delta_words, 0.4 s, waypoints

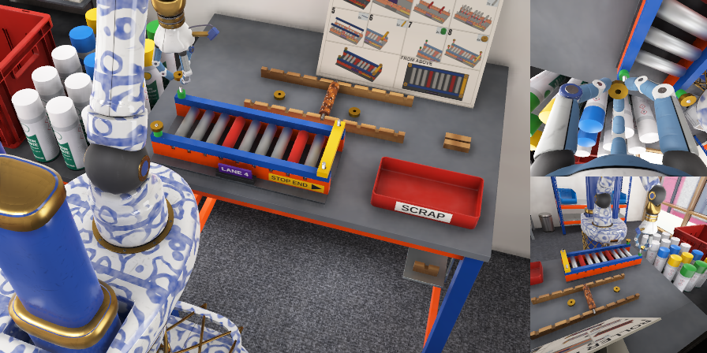R -214 949 1166, 0 100 0, -47 0 -88, 24, tips 0 -20 146, 17 9 146, -17 11 145. Base. Camera 1077, -1 75 66, 100 1 0

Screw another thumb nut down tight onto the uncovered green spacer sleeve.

R left 2 down 3 near 9 ccw 6 close 15t500508497i490492495m510493495 B500500500
